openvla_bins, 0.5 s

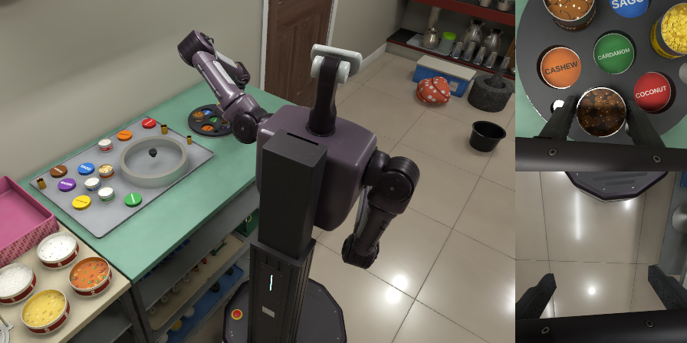R 389 106 1573, -3 74 67, -86 -36 36, 110. L -146 -211 1747, -26 56 79, 68 -48 56, 58. Base. Camera 1851, 3 -74 -67

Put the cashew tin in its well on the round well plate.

128 128 128 128 128 128 255 128 100 101 128 128 128 135 128 128 128
